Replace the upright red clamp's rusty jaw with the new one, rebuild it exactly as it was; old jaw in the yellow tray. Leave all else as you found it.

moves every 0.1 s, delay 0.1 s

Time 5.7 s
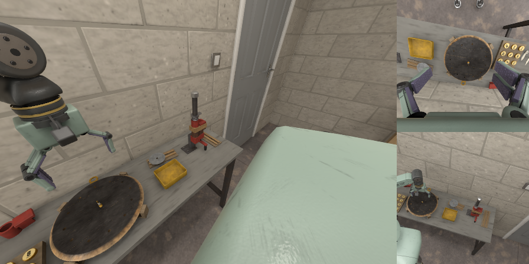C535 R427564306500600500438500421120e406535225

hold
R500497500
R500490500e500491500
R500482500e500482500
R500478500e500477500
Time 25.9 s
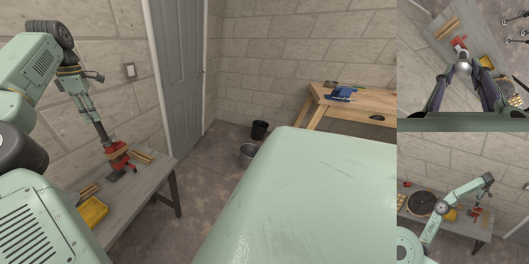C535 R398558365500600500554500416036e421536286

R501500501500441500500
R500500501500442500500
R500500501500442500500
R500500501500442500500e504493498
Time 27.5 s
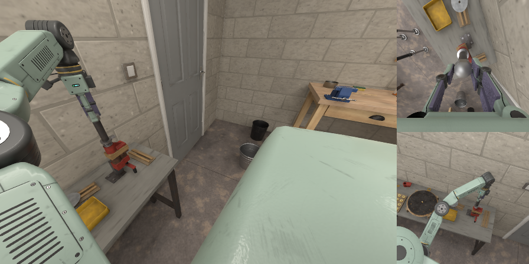C535 R398558365500600500427500568036e423531285

R500500500500445500500
R500500500501465500500
hold
hold
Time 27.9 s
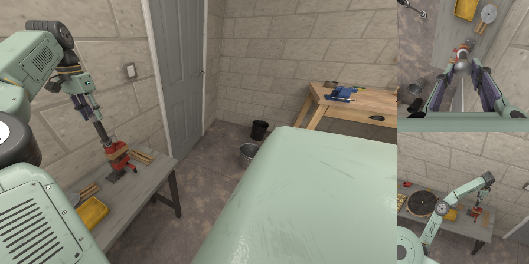C535 R398559365500600500401500513036e423531284

R500500500500500500500
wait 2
R500500500500500500510
R500500500500505500500
R500500500500524500500
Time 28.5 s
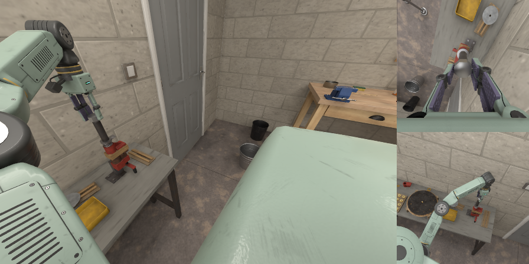C535 R398559365500600500401500512038e423531285

R500500500500545500500
R499500500500556501500
R500500500500558501500
R500500500500559500500
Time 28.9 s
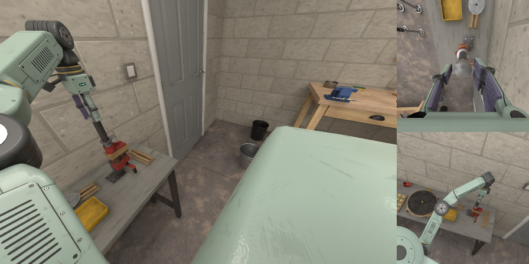C535 R398559365500600500427500568046e422532285

R500500500500559500500
R500500500500559500500
R500500500500559500500
R500500500500559500500
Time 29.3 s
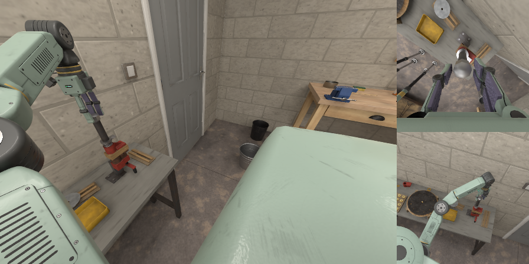C535 R398558364500600500501500600046e421534285

R500500501500559500500
R500500500500559500500
R500500500500555500460
R500500500500534501460
